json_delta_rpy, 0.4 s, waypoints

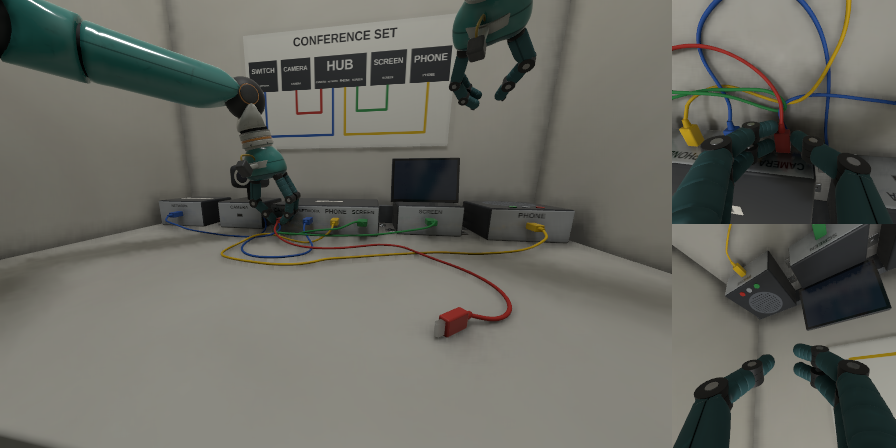R 681 13 1121, 77 -13 -63, 17 99 0, 20, tips 0 -19 145, 12 18 147, -12 18 147. L 549 383 893, 20 -10 -97, -22 97 -15, 14, tips 0 15 144, 12 -14 145, -12 -17 146. Base. Head 28 12. Camera 180 44 981, 86 46 -21, 47 -88 0

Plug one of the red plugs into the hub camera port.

{"right": {"position": {"x": 0.6, "y": 0.2, "z": -0.5}, "thumb": {"thumb_x": 0.0, "thumb_y": -0.1, "thumb_z": -0.3}, "index": {"index_x": 0.0, "index_y": -0.2, "index_z": -0.2}, "middle": {"middle_x": 0.0, "middle_y": -0.3, "middle_z": -0.2}}, "left": {"position": {"x": 2.7, "y": 1.4, "z": 1.0}, "rotation": {"roll": 0.0, "pitch": -0.3, "yaw": 0.2}, "grip": 0.24, "thumb": {"thumb_x": 0.0, "thumb_y": 10.3, "thumb_z": 1.2}, "index": {"index_x": 0.0, "index_y": -7.1, "index_z": 1.4}, "middle": {"middle_x": 0.0, "middle_y": -5.0, "middle_z": 0.2}}, "base": {"forward": -0.2, "left": 0.1, "turn_left": 0.0}}
